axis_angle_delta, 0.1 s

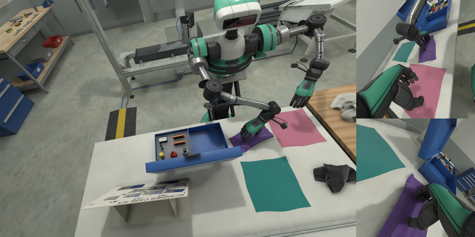R 503 11 879, 0 0 -100, 27 -96 0, 56, tips 15 11 124, 21 82 125, 4 83 125, -12 83 122, -28 85 109. L 382 291 988, 0 0 -100, -71 70 0, 44, tips 15 -17 124, 21 -76 125, 4 -76 125, -12 -77 122, -28 -79 109. Base. Camera 974 -364 1781, -62 -4 -78, 12 98 -14

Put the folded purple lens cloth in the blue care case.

right position: 0.0 0.0 -0.3; thumb: 0.0 0.0 0.0; index: 0.0 0.1 0.0; middle: 0.0 0.0 0.0; ring: 0.0 0.0 0.0; little: 0.0 -0.1 0.0
left position: 0.0 0.0 0.0; gripper: 4.4; thumb: -0.1 0.0 0.0; index: 0.0 0.0 0.0; middle: 0.0 0.0 0.0; ring: 0.0 0.0 0.0; little: 0.0 0.0 0.0
base: 0.0 0.0 0.0
